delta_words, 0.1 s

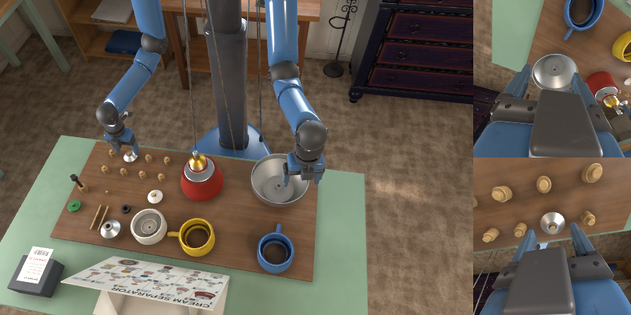R -488 1128 784, 0 100 0, -98 0 18, 70. L 159 907 506, 0 100 0, -100 0 -7, 83. Base. Camera 1197, -3 84 55, 100 4 0

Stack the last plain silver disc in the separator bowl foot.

R left 1 down 17 L right 0 B500500500
